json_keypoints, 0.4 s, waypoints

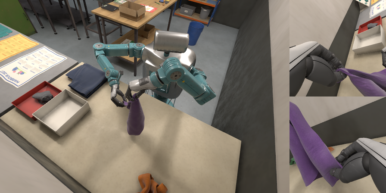R 556 -40 984, -2 90 -43, 100 3 2, 0, tips 16 42 123, 21 56 125, 4 53 124. L 617 67 1193, 13 -15 -98, -66 72 -20, 0, tips 18 -42 123, 23 -56 125, 5 -52 122. Base. Camera 923 282 1684, -55 -29 -79, -54 84 7
{"right": {"points": [558.8, -148.7, 1035.4, 546.3, -40.7, 983.7, 566.2, -40.0, 984.1], "thumb": [16.0, 41.9, 123.0], "index": [21.3, 56.2, 124.8], "middle": [4.1, 53.4, 124.3]}, "left": {"points": [601.7, 84.7, 1310.5, 610.9, 73.9, 1190.9, 624.1, 59.4, 1194.9], "thumb": [17.9, -41.6, 122.8], "index": [22.6, -56.0, 124.8], "middle": [4.5, -51.9, 122.4]}, "base": [0.0, 0.0, 0.000]}

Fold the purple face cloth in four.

{"right": {"points": [546.5, -166.3, 1075.6, 534.5, -67.1, 1008.4, 554.5, -66.3, 1009.0], "thumb": [17.9, 60.7, 114.9], "index": [19.6, 41.2, 118.8], "middle": [4.5, 48.1, 121.8]}, "left": {"points": [581.6, 94.8, 1307.1, 589.0, 88.2, 1187.1, 604.4, 75.9, 1190.4], "thumb": [17.5, -60.0, 114.7], "index": [19.8, -42.6, 119.4], "middle": [4.7, -51.0, 122.1]}, "base": [0.0, 0.1, 0.000]}
